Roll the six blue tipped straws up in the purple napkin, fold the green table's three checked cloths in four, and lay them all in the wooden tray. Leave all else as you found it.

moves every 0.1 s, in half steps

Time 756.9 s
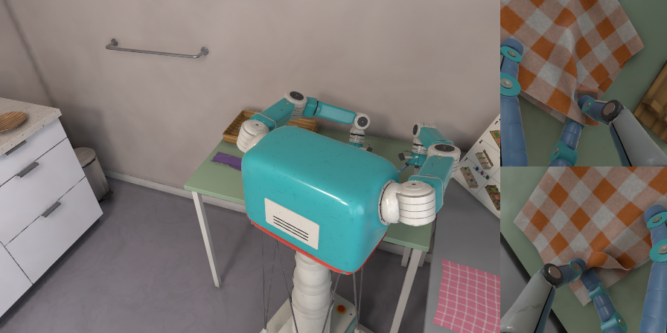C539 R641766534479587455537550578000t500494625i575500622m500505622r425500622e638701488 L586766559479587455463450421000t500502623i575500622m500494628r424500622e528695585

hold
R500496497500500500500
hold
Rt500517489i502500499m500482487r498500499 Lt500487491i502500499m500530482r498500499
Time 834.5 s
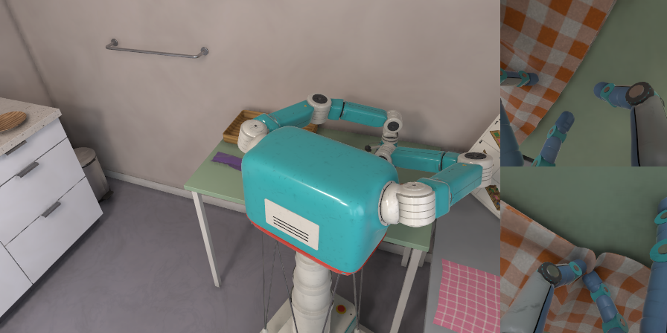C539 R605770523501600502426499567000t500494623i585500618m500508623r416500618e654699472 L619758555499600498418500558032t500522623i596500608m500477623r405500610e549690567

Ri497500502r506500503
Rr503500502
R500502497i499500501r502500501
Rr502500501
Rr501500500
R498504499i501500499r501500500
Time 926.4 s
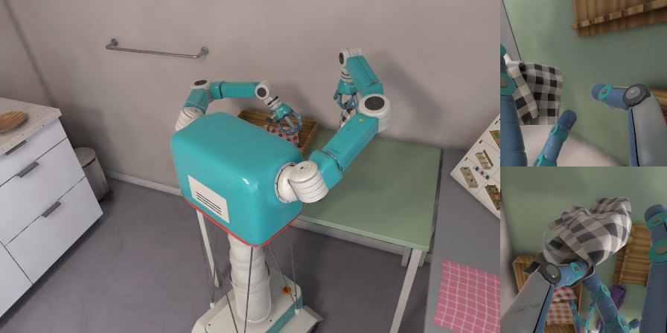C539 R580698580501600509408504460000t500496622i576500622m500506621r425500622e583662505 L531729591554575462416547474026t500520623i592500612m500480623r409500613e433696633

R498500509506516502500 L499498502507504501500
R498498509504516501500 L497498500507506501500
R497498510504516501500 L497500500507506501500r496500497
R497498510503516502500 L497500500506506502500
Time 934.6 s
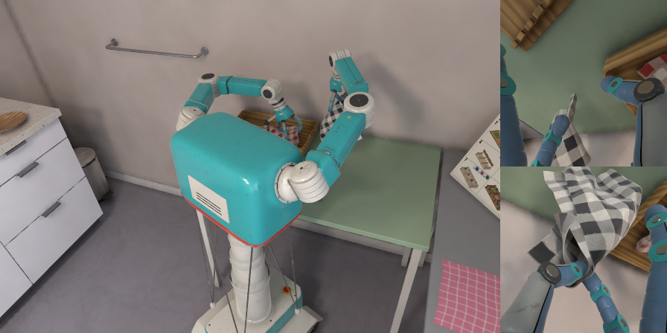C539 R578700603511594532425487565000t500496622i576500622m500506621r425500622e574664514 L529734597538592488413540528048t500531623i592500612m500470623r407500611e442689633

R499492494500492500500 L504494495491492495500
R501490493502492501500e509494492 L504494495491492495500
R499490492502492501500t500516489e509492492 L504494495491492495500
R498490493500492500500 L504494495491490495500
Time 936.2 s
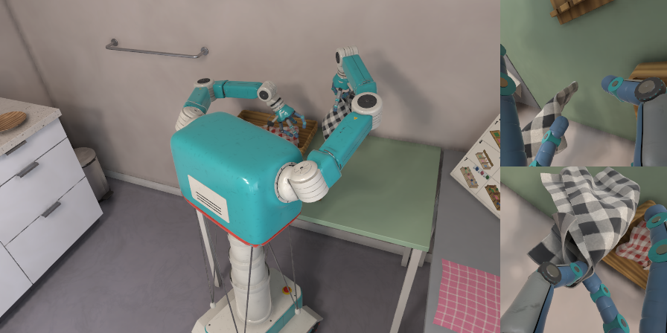C539 R578696598502594534411486544000t500496622i576500622m500506621r425500622e579662510 L533731594555580475417554491050t500532623i592500612m500468623r407500611e436694633

R500492490501490498500 L504494495491492495500
R501492493500490500500 L504496495490492497500
R501494493499490502500 L504496495488492499500
R499496492500490500500 L506494495488492499500
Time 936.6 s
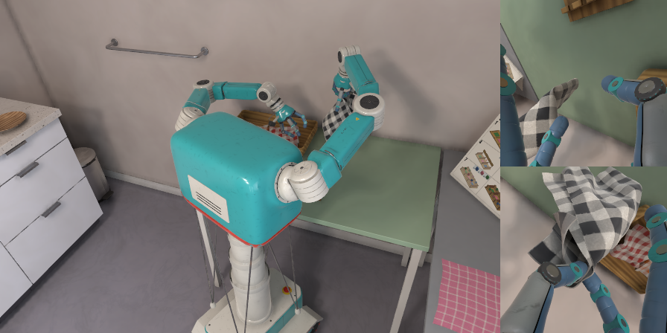C539 R578695597500594534408486537000t500496622i576500622m500506621r425500622e580663508 L534731593558576472419555481050t500532623i592500612m500468623r407500611e436696633

R500496490500490500500 L506494495488494499500
R500496490500490500500 L505496494487494500500
R497496490500488500500 L505496494487494500500
R497496490500488500500 L506494495487494500500
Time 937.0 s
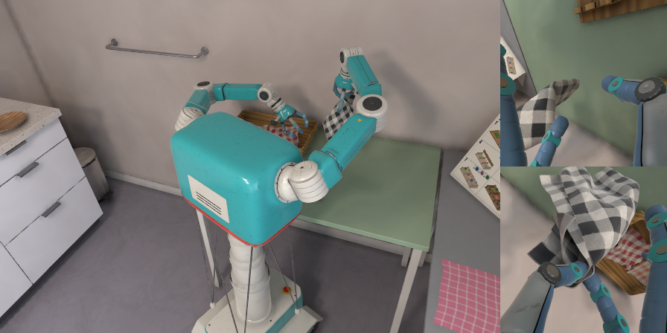C539 R579695595497594534405486530000t500496622i576500622m500506621r425500622e582663507 L536730592560573467420553472050t500532623i592500612m500468623r407500611e436698632

R500496490500488500500 L506494495487494500500
R500498490500488500500 L505496496487496500500
R500498490500488500500 L505496496489496501500
R500496490500488500500 L505496494490494500500
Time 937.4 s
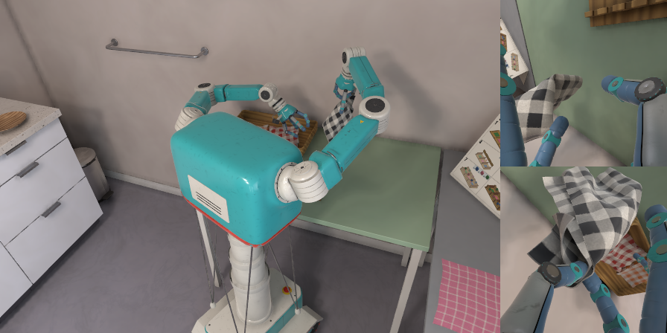C539 R579695593494594533403486521000t500496622i576500622m500506621r425500622e584664505 L538730591560571463420549464050t500532623i592500612m500468623r407500611e437700632

R499496489500488500500 L505494494488494499500
R499498489500490500500 L505494494487494500500
R500498490500490500500 L506496495487494500500
R500496490500488500500 L506496495487494500500
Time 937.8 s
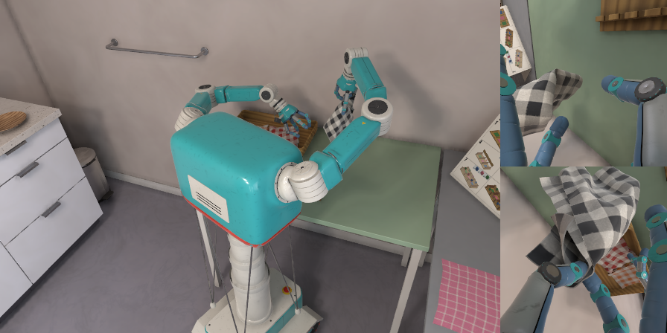C539 R579695591491594533402486513000t500496622i576500622m500506621r425500622e585665504 L539729590562567459422545456050t500532623i592500612m500468623r407500611e437702632

R500496490500488500500 L505494496487494500500
R499496492500488500500 L504494495487494500500
R499498492500488500500 L505496494487494500500
R499498489500488500500 L505496494489496501500
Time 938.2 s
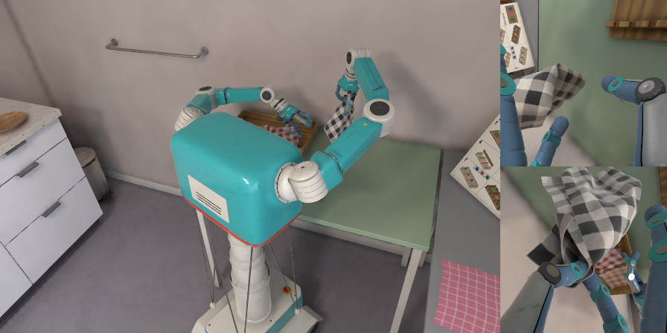C539 R579695590488594532401486503000t500496622i576500622m500506621r425500622e586665503 L541729589564563456424540448050t500532623i592500612m500468623r407500611e437704631

R499496489500488500500 L506496495489496501500
R500496490500488500500 L506496495487494500500
R500496490500488500500 L505494494487494500500
R500496490500488500500e504498495 L505494494487494500500
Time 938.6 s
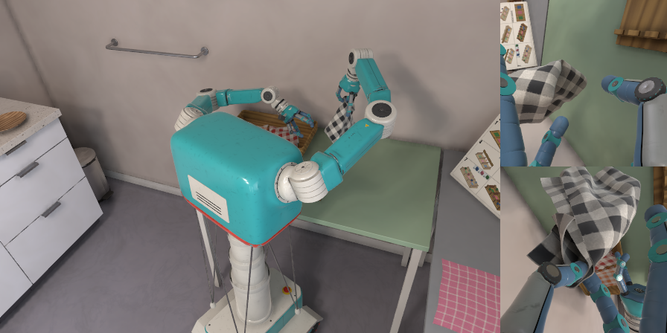C539 R579695587485594530401486494000t500496622i576500622m500506621r425500622e587666502 L542728588565560452426534442050t500532623i592500612m500468623r407500611e438705631

R500496490500490500500e503496492 L506496495487494500500
R499496492502490501500 L505496496488494499500
R499498492500488500500 L504494495488494499500
R499498489500488500500 L505494494487494500500
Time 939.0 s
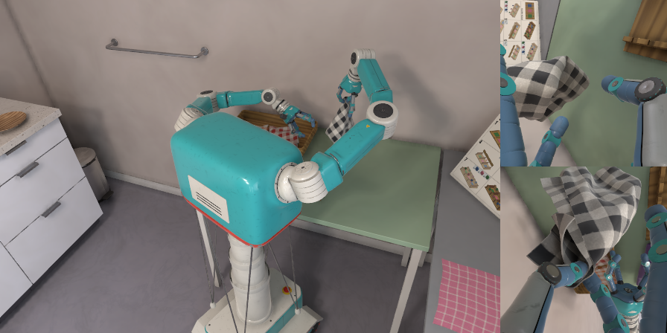C539 R579695586482594529402486486000t500496622i576500622m500506621r425500622e588666500 L544728587567555450429528435050t500532623i592500612m500468623r407500611e438708630

R499496489500488500500 L505496494487494500500
R500496490500488500500 L506496495489494501500
R499498492500488500500 L506496495489496501500
R500498490500488500500 L506496495487496500500
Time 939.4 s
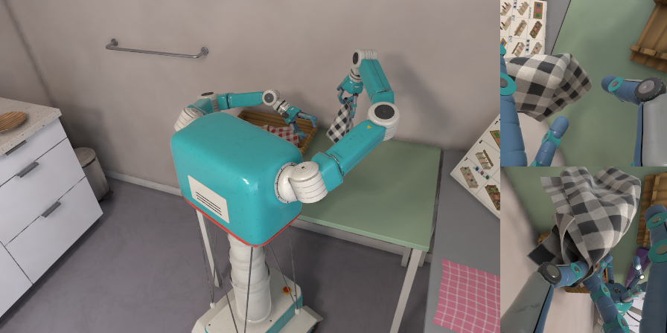C539 R579695584480594528404486477000t500496622i576500622m500506621r425500622e589666500 L545727586569551448431521430050t500532623i592500612m500468623r407500611e439710630

R500496490500488500500 L505496494487494500500
R500496490500488500500 L505494494487494500500
R500498490500488500500 L505494494487494500500
R500498490500490500500 L505496496487494500500
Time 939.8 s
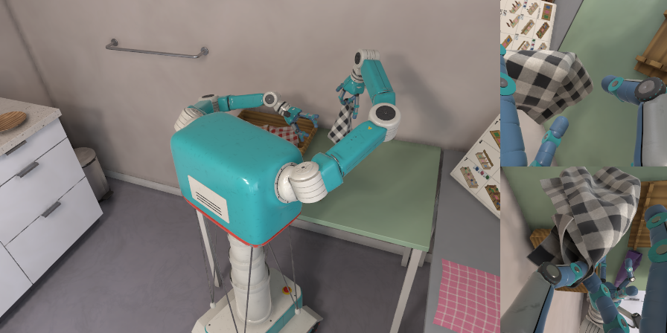C539 R580695582477594526406486468000t500496622i576500622m500506621r425500622e589667499 L547727585571546446434513426050t500532623i592500612m500468623r407500611e439712629

R497496490500490500500 L505496496487494500500
R497496490500488500500 L505494494487494500500
R499496492500488500500 L505496494490496500500
R499496494 L504496495494498501500
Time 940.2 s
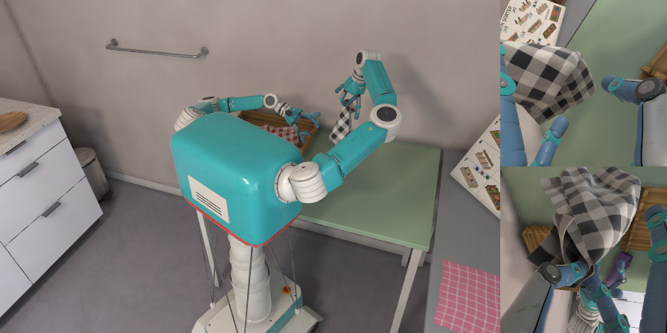C539 R580695580475594524409486460000t500496622i576500622m500506621r425500622e590668499 L548726584573541445437506422050t500532623i592500612m500468623r407500611e439714628

R498496496500498500500
hold
R498498499 L497498498
hold
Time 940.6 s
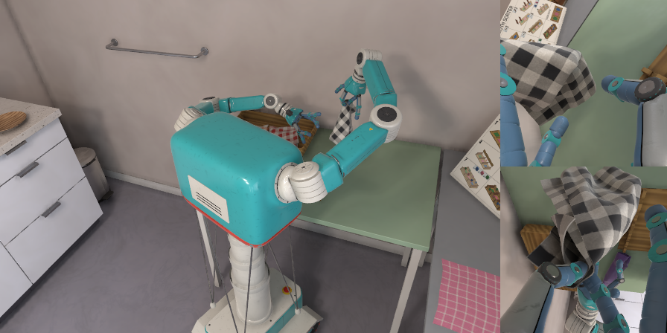C539 R580695580475594523410486459000t500496622i576500622m500506621r425500622e590668498 L548726584573541445438505422050t500532623i592500612m500468623r407500611e439714628

R498498496500496500500 L501498498496498499500
R499496494500492500500 L502496497493496499500e498500499
R499496494500492500500 L502496497492496501500
R499496494500494500500 L502496497494496501500
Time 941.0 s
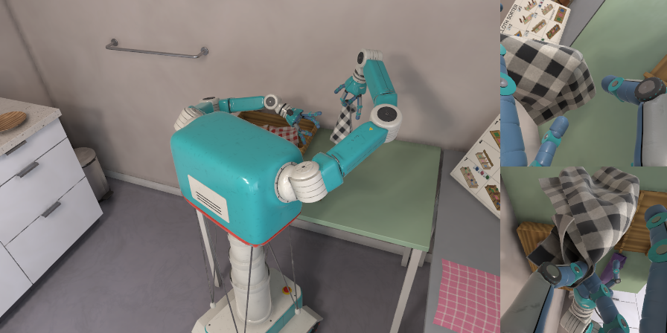C539 R580694579474594522412486456000t500496622i576500622m500506621r425500622e590667498 L549726584574539445439501420050t500532623i592500612m500468623r407500611e439714628

R498498496
hold
hold
hold
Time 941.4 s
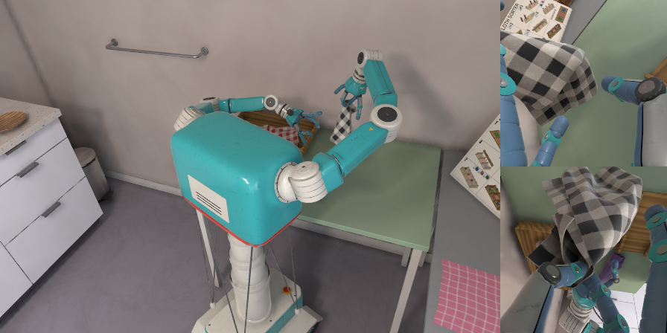C539 R579695579473594522412486454000t500496622i576500622m500506621r425500622e590668498 L549726583574538445440500420050t500532623i592500612m500468623r407500611e439715628

L498496499
hold
hold
hold
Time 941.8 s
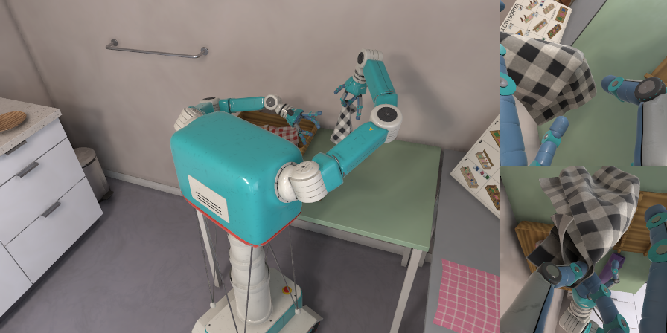C539 R580695579473594522412486454000t500496622i576500622m500506621r425500622e590668498 L549726583574538445440500420050t500532623i592500612m500468623r407500611e439714628

hold
hold
R498498499501502498500 L496498499501502498500t500498500m500501500
R499498502501504498500 L493498499504502498500t500490500m500510500
R500498503498508499500 L490498503508502499500t500498500m500503500
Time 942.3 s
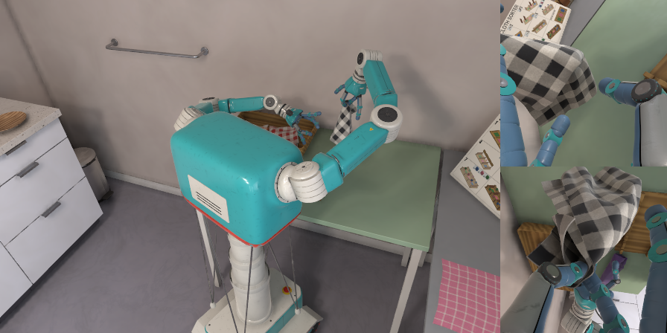C539 R580695579474594523411486456000t500496622i576500622m500506621r425500622e590668498 L549726584574538445440502420044t500528623i592500612m500471623r407500611e439715628

R498496506498510499500 L489498504513504500500t500493498i503500498m500511497r499500499
R498496506500510497500 L488500503513506500500t500495500i504500496m500505500r497500497
R498498506500512497500 L485500503513506500500t500496501
R499498507501512498500 L485498503516504499500t500497501m500502501
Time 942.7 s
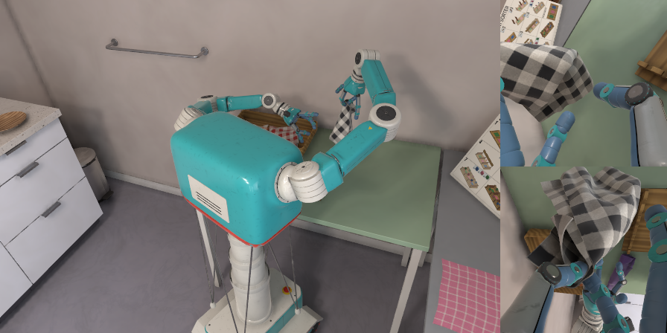C539 R580695581478595524407487465000t500496622i576500622m500506621r425500622e589667499 L546727585572544446436511424030t500522623i595500609m500478623r407500612e437712629

R498496509501512498500 L485498503516504499500t500496498i501500500m500506498r497500497
R499496507498512499500 L485500503516506499500t500489495i498500502m500515493r499500499
R499498507498514499500 L484500505516506499500t500498499i500500501m500502499r497500497
R499498507500514497500 L485500503513504500500t500496499i497500502m500505498r498500498
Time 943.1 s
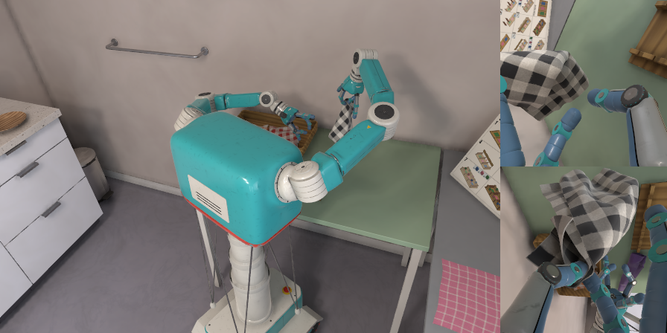C539 R580695583481595525404488474000t500496622i576500622m500506621r425500622e589667500 L543727586570550449434520428015t500515621i596500609m500486620r408500612e435709630

R498498506500512497500 L485500503513504500500t500505503i501500499m500493504r494500495
R497498508498512499500 L485500503516506499500i502500498
R498498509498512499500 L485500503516506499500i503500497m500494503r497500497
R499498507500512497500 L486500505516504499500i503500497r498500498
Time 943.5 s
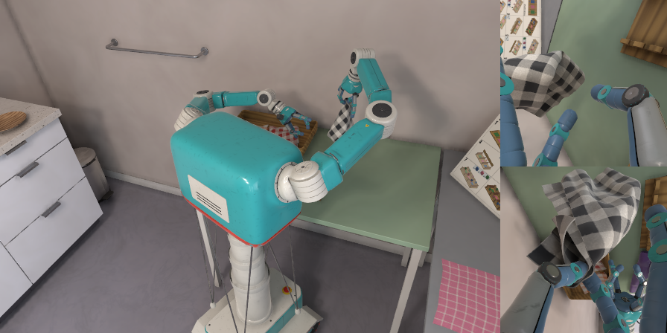C539 R580695585485595526402489483000t500496622i576500622m500506621r425500622e587666502 L540728588569555452431528433025t500519623i593500611m500481623r405500610e433707631

R499498507500514497500 L485500506516504499500t500501500i503500497
R498498506500514497500e494490508 L485498503514506498500r498500498
R498498509500512497500 L485498503514506498500r497500497
R499496507500512497500 L484500505514506501500
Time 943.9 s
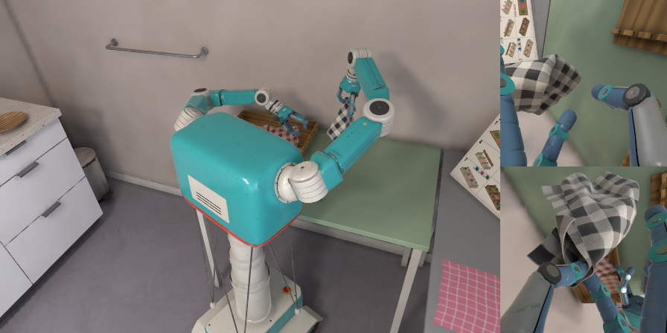C539 R580696587489596527401491493000t500496622i576500622m500506621r425500622e586665503 L536729589568559456429536439026t500520623i593500611m500480623r406500611e431705631

R499498507498512499500 L485500503514504501500
R498498509498512499500 L486500502514504498500
R497498508501514498500 L486500505514506498500
R495498509501514498500 L486500505514508501500
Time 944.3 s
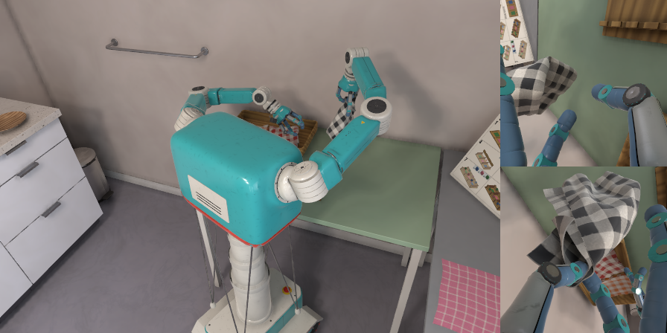C539 R580696589493596527400492503000t500496622i576500622m500506621r425500622e584664504 L534729591566563460427542447026t500520623i593500611m500480623r406500611e429703632

R495500509500514500500 L489498501513508503500
R494500511500514500500 L490500500513506503500
R493500512501514498500 L492500501513506503500
R493498512503516500500 L492500501510508503500
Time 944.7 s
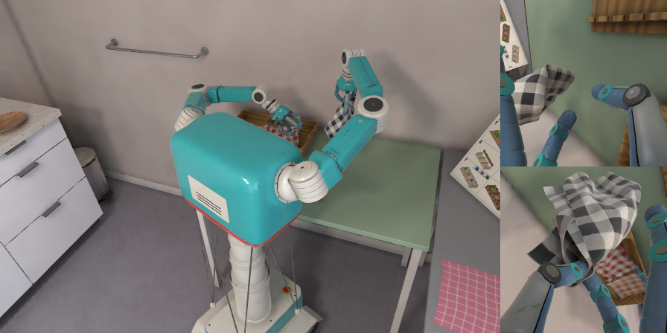C539 R579697592496596528401492514000t500496622i576500622m500506621r425500622e583664507 L532730591563568463423546455026t500520623i593500611m500480623r406500611e429700632

R491500511503516500500 L492500501510510503500
R491500511502516501500 L492500501512510504500
R492500514502516501500 L492500501512508504500
R493500512503516500500 L493500499513508503500
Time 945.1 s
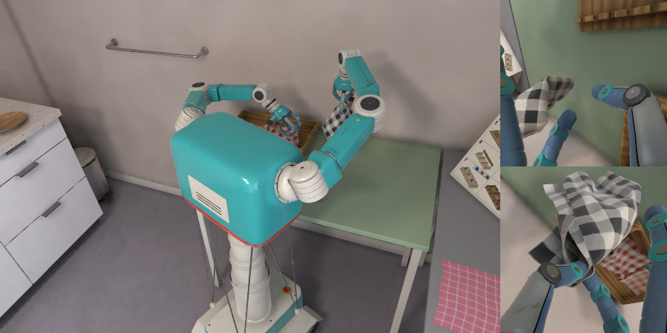C539 R578697595498596530403491525000t500496622i576500622m500506621r425500622e581664509 L530731592559573464420547463026t500520623i593500611m500480623r406500611e430698633

R491500511503514500500 L491500498513508503500
R491498511503514500500 L491500498510508503500
R492498514502516501500 L492500501510510503500
R492500514502516501500 L492500501512510504500
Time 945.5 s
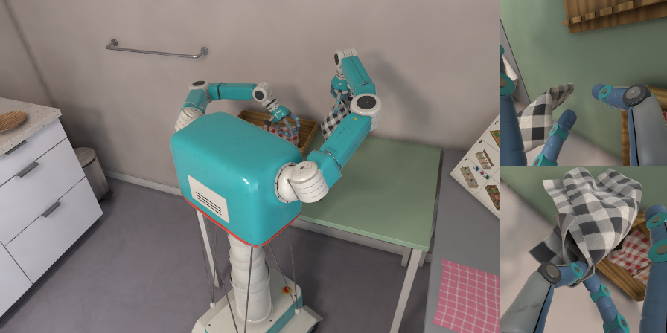C539 R577698598502595531408490537000t500496622i576500622m500506621r425500622e579664511 L528731592554577468416548475026t500520623i593500611m500480623r406500611e431697633

R493500512503516500500 L493500499512508504500
R493500512501516498500 L494500498513508503500
R491500511500514500500e483492512 L493498499512508501500
R490500513502514501500 L492500501510508503500
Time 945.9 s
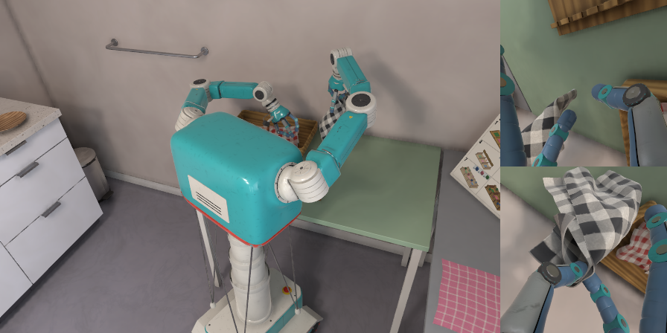C539 R575699602505595531412489547000t500496622i576500622m500506621r425500622e575663513 L527732593551581472414549484026t500520623i593500611m500480623r406500611e432695633

R493498512503516500500 L492500501512508504500
R493500512503516500500 L493500499512508504500
R493500512503516500500 L493500499510510503500
R491500511503514500500 L493500499510508503500e504488501
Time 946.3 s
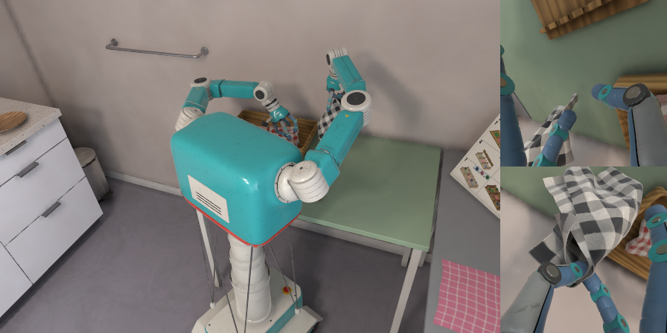C539 R574699605509594532419488557000t500496622i576500622m500506621r425500622e572663516 L525733593547585475412547494026t500520623i593500611m500480623r406500611e433693633

R493500509502512501500 L493500499510506503500
R495498506500510500500 L493498499509506502500
R496498505500506500500 L496498499504504501500
L498498499502502501500
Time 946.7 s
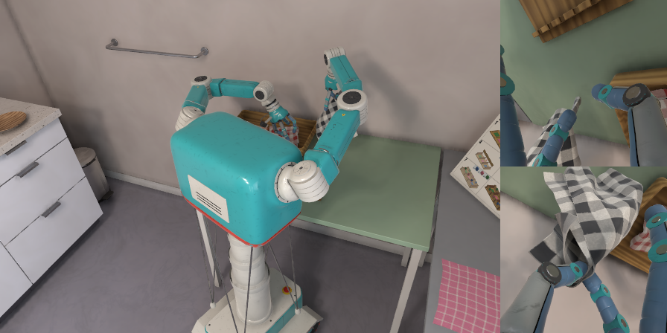C539 R573700606511594532422488562000t500496622i576500622m500506621r425500622e570663518 L524733593545586478411546500026t500520623i593500611m500480623r406500611e434691633

R497496500
R498496499
R498496499501502498500
hold
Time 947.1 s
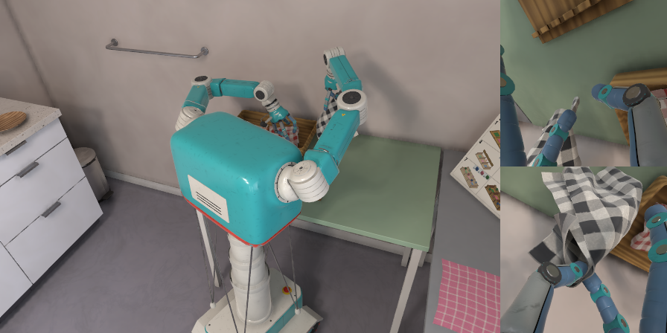C539 R573700607511594532423488563000t500496622i576500622m500506621r425500622e570663518 L525733593545587478411546500026t500520623i593500611m500480623r406500611e434691633

R500496497500500500500
hold
hold
hold
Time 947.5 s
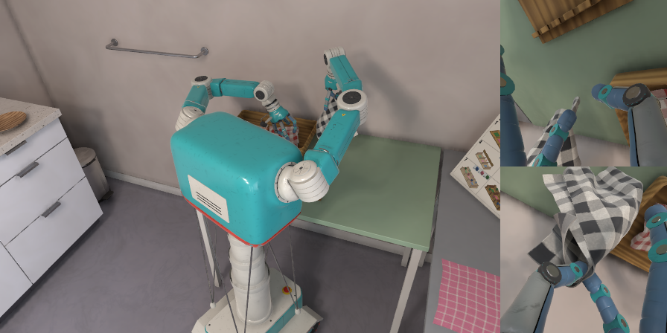C539 R573700606511594532423488562000t500496622i576500622m500506621r425500622e570663518 L525733593545587478411546500026t500520623i593500611m500480623r406500611e434691633

hold
hold
hold
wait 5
R496496495 L498496499t500504500m500495500
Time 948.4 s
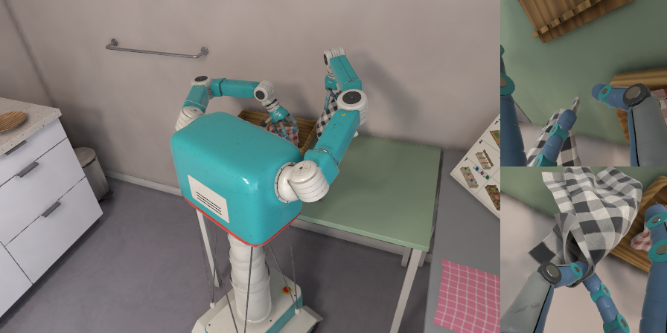C539 R573700606511594532423488562000t500496622i576500622m500506621r425500622e570663518 L525733593545587478411546500026t500520623i593500611m500480623r406500611e434691633

R496496492 L499496502497500500500t500512500m500488500
R494494488 L499494502494500501500
R494494485 L500494503492500501500
R493494482 L502494504490500503500
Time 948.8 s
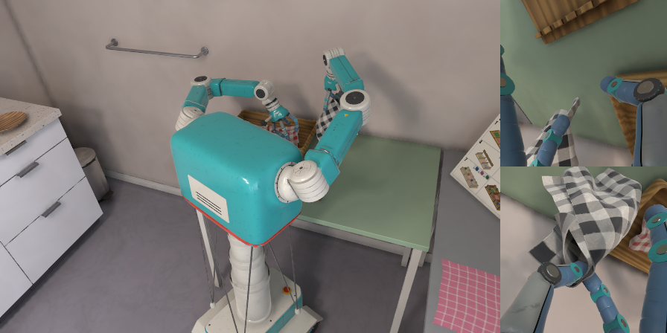C539 R573699604511594532423488562000t500496622i576500622m500506621r425500622e572662516 L525733594544586474411545498048t500531623i593500611m500470623r406500611e434692633

R492494481 L503494502490500503500
R492492481 L503492502490500503500
R490492480 L500492503490500503500
R490492480 L499494504489500501500
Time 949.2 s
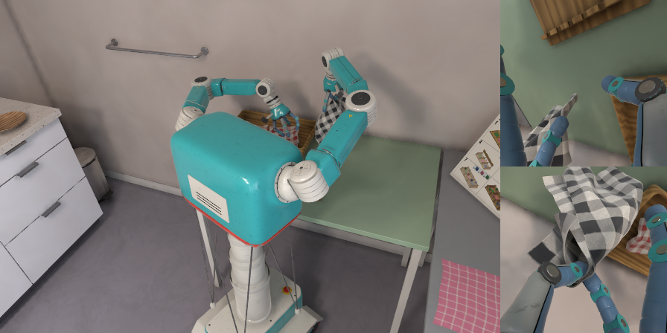C539 R571698600511594532423488562000t500496622i576500622m500506621r425500622e576661512 L525732595542585468410543495050t500532623i593500611m500468623r406500611e434692633

R492492481 L502494504490500500500
R492492481 L502494504490500503500
R493494479 L502494504490500503500
R493494479 L502494504490500503500
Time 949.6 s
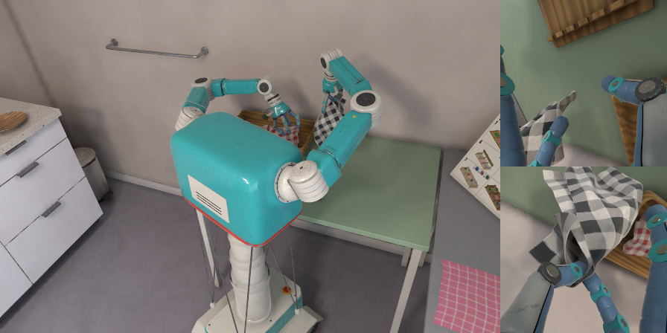C539 R569697597511594532423488562000t500496622i576500622m500506621r425500622e579661509 L526731595541583462409541492050t500532623i593500611m500468623r406500611e434694633

R492492481 L500492503490500503500
R492492481 L502492504489500501500
R492492481 L502494504489500501500
R490492480 L502494504490500503500
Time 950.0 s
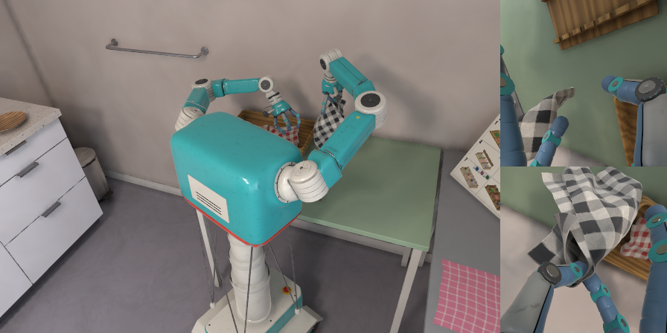C539 R568696593511594533423488562000t500496622i576500622m500506621r425500622e581660506 L527730597539580455408538488050t500532623i593500611m500468623r406500611e435695633

R490492480 L500494503490500503500
R492494481e508492486 L500494503492500501500
R492494481e507492488 L502494504490500503500
R492492481e508492486 L502494504489500501500
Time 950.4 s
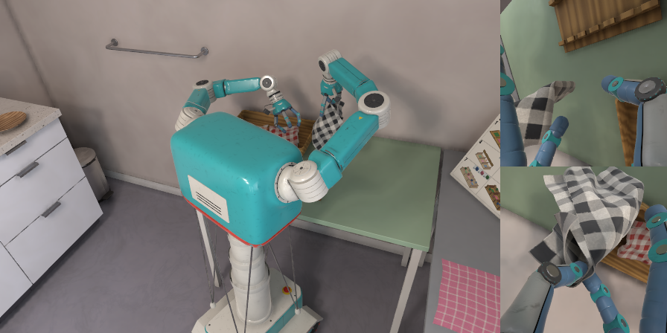C539 R566696589511594532423488562000t500496622i576500622m500506621r425500622e583658503 L527729598537577449407535486050t500532623i593500611m500468623r406500611e436696633

R492492481 L502492504489500501500
R492492481 L500494503490500503500
R492492478 L500494503490500503500
R490492480 L502494504490500503500
